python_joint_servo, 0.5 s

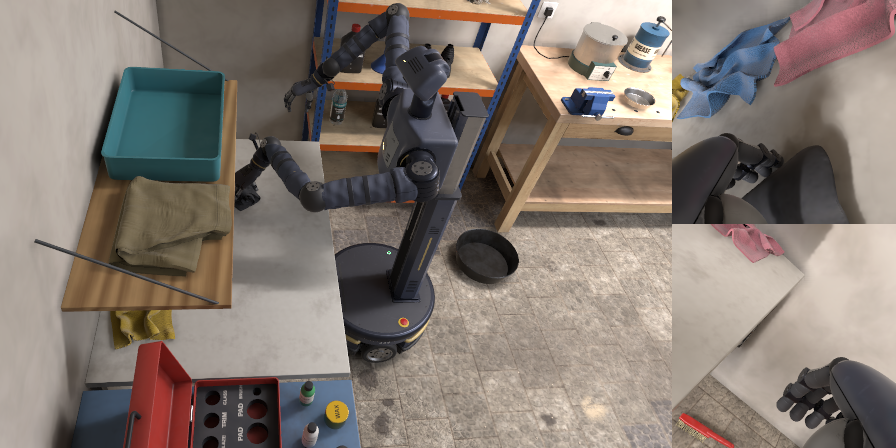R joints 14 120 -48 127 52 -10 55, 395 -441 895, 9 1 -100, 99 10 9, 55, tips 15 12 124, 21 82 125, 4 82 125, -13 82 122, -27 84 109. L joints 77 4 -92 73 42 -88 100, 618 -16 819, 0 0 -100, -89 -46 0, 96, tips 15 12 123, 21 -106 124, 4 -106 126, -12 -107 122, -28 -103 103. Torso joints 630. Base. Camera 598 1382 2204, -17 -66 -73, -99 10 13
right.servo_j([0.244, 2.102, -0.838, 2.214, 0.908, -0.175, 0.955])
right.gripper.move(0.055)
right.move_thumb(0.015, 0.012, 0.124)
right.move_index(0.021, 0.082, 0.125)
right.move_middle(0.004, 0.082, 0.125)
right.move_ring(-0.013, 0.082, 0.122)
right.move_little(-0.027, 0.084, 0.109)
left.servo_j([1.346, 0.077, -1.614, 1.272, 0.729, -1.542, 1.739])
left.gripper.move(0.096)
left.move_thumb(0.015, 0.012, 0.123)
left.move_index(0.021, -0.106, 0.124)
left.move_middle(0.004, -0.106, 0.126)
left.move_ring(-0.012, -0.107, 0.122)
left.move_little(-0.028, -0.103, 0.103)
torso.move(0.630)
base.move(0.000, 0.000, 0.000)

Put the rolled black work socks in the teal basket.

right.move_index(0.021, 0.082, 0.126)
left.servo_j([1.340, 0.076, -1.617, 1.271, 0.724, -1.538, 1.742])
left.move_ring(-0.012, -0.106, 0.121)
left.move_little(-0.028, -0.104, 0.102)
